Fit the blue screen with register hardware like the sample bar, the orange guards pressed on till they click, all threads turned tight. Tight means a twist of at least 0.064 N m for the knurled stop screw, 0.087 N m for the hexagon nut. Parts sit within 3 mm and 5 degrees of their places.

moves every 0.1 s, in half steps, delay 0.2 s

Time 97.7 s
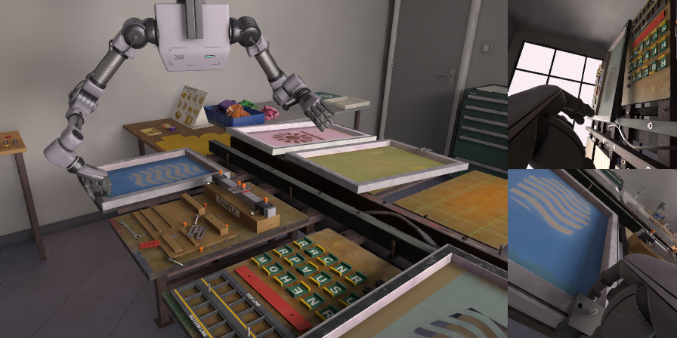C520 R356650590506600498589495545022t515520624i523571625m505545563r488543556l472540551e329574651 L563589603561574472513526596096t515512623i526395624m505394625r484394622l460398603e537577719

hold
hold
Rt501504499i499496499
Rt500501500i500499500
Rt500499500i500501500
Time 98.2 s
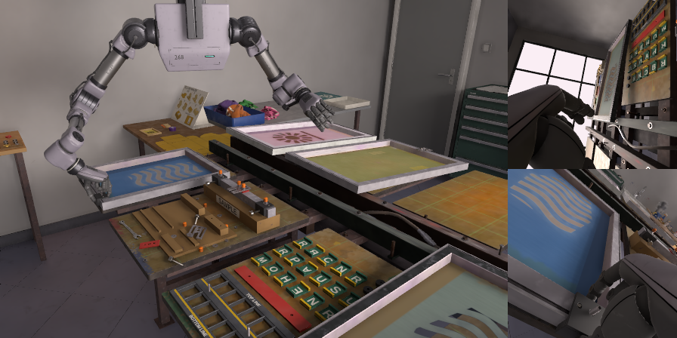C520 R356652590506600498589496544022t515520624i523571625m505545563r488543556l472540551e330575651 L563589603561574472513526596096t515512623i526395624m505394625r484394622l460398603e537577719

hold
Rt500499500i500501500
Rt500499500i500501500
Rt500495500i500505500m500500501
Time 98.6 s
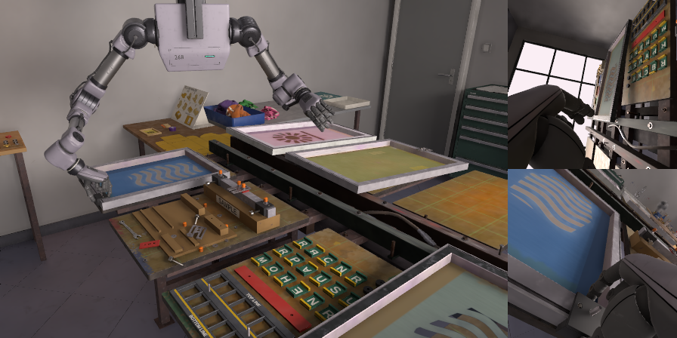C520 R356652590506600498589496544025t514519624i523573625m505545563r488543556l472540551e330575651 L563589603561574472513526596096t515512623i526395624m505394625r484394622l460398603e537577719

Rt501494500i501507500m500499505r500498504l500499504
Rm500500506r500499505
Rm500500506r500499505l500499505
Rm500500506r500499506l500499504
Rm500499505l500499504
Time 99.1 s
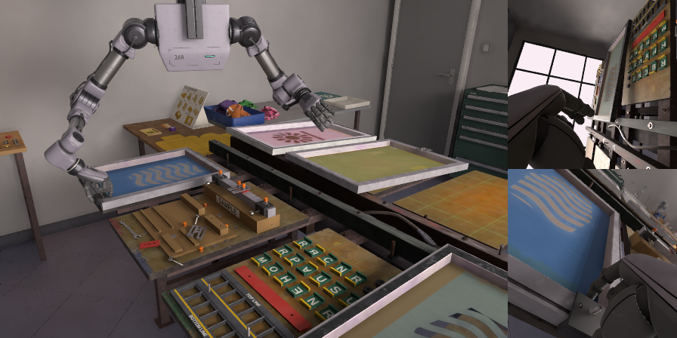C520 R356652590506600498589496544033t515513624i523579625m505544567r488541559l473539554e330575651 L563589603561574472513526596096t515512623i526395624m505394625r484394622l460398603e537577719

Rr500499504
hold
R500488500m500500501
R500468500
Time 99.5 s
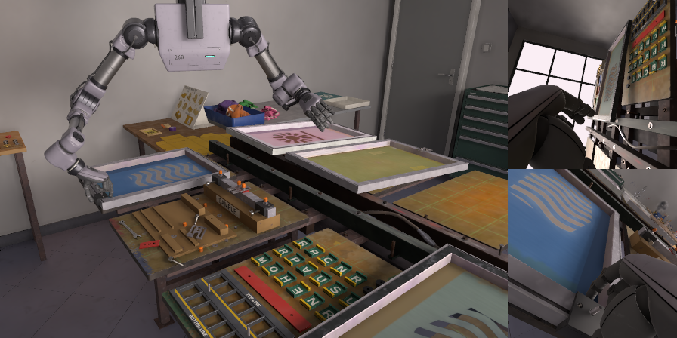C520 R356652590506600498589496544034t515512624i523580625m505544573r489540565l473538559e330575651 L563589603561574472513526596096t515512623i526395624m505394625r484394622l460398603e537577719

R498450500
R498440502
R500438502
R500446500
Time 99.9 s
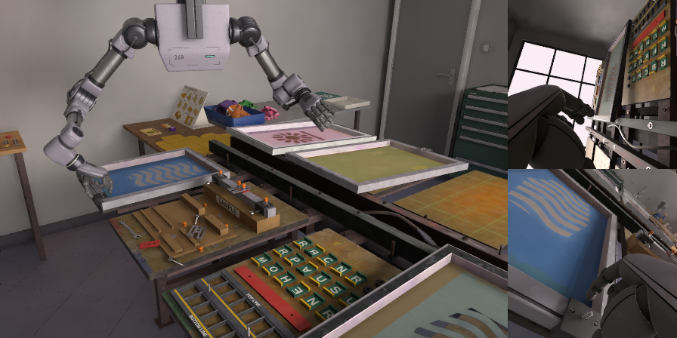C520 R356646589506600498590496544034t515512624i523580625m505544574r489540566l473538559e326571651 L563589603561574472513526596096t515512623i526395624m505394625r484394622l460398603e537577719

R500462500
R500482500
hold
hold
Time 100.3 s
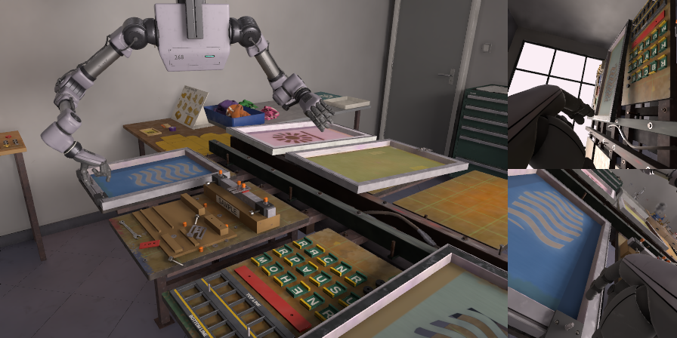C520 R356635590505600497589496544034t515512624i523580625m505544574r489540566l473538559e317561650 L563589603561574472513526596096t515512623i526395624m505394625r484394622l460398603e537577719

hold
Ri500501500
Rt500495501i501507502
Rt500486501i502516501
Rt500479499i502521499
Rt500481498i502517498
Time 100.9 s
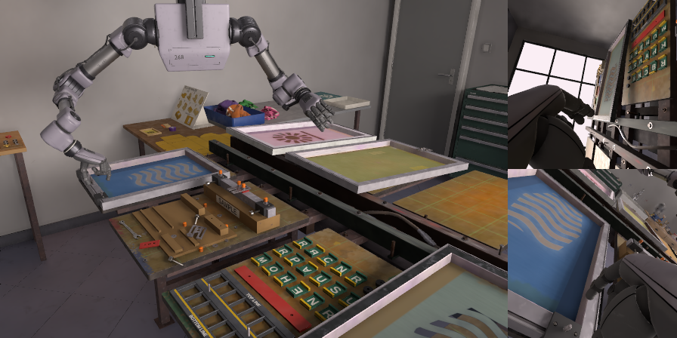C520 R356635590506600498589496544036t515511625i524582626m505544574r489540566l473538559e316561650 L563589603561574472513526596096t515512623i526395624m505394625r484394622l460398603e537577719

hold
hold
hold
hold
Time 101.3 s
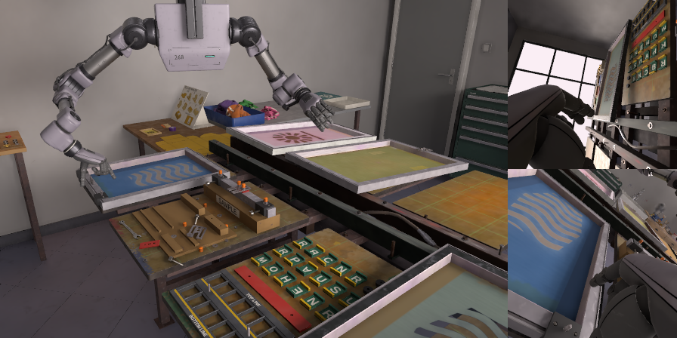C520 R356635590506600498589496544069t515490624i526604625m505544574r489540566l473538559e316561650 L563589603561574472513526596096t515512623i526395624m505394625r484394622l460398603e537577719

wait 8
R514502483502514500500t500506501i500498500
R530504463504528500500t500510501i500495500
R548506440506544501500t500512501i499492500
R559508427506556501500t500511499i500493499
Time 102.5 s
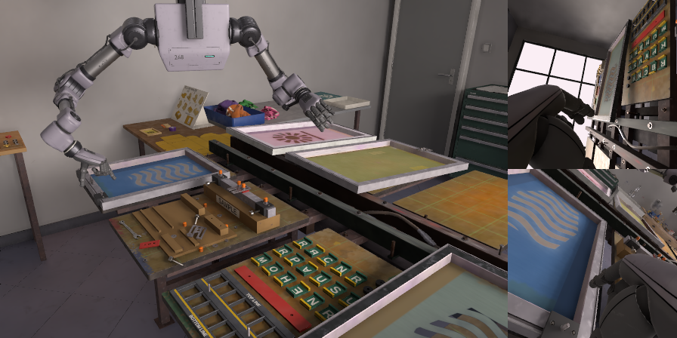C520 R358635588506600498592496539066t515491624i525600626m505544574r489540566l473538559e317561650 L563589604561574472513526596096t515512623i526395624m505394625r484394622l460398603e537577719

R566508418506566501500t500511493
R570508412508570501500t500511489i500495497
R572508410508570501500t500511485i499493493
R572510410506570501500t500510490i499491489
